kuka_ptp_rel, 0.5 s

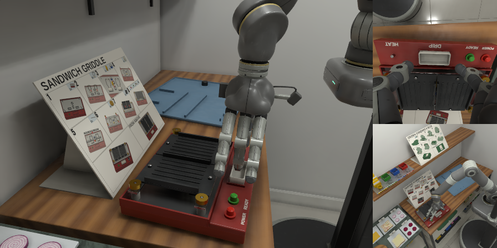R joints -49 31 -1 110 -10 44 -51, 402 387 971, 1 2 -100, 7 100 2, 85, tips 0 -56 176, 30 124 158, 0 52 178, -30 124 158. Torso joints 830. Base. Camera 403 980 1301, 20 -89 -42, -97 -23 3

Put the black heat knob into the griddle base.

PTP_REL {A1 0.11, A2 -0.88, A3 -0.04, A4 0.24, A5 -0.22, A6 0.72, A7 -0.08}
GRIP(80.8)
SET_thumb({thumb_x 0.0, thumb_y 4.2, thumb_z 0.0})
SET_middle({middle_x 0.0, middle_y -4.2, middle_z 0.0})
SET_ring({ring_x 0.0, ring_y 0.7, ring_z -0.9})
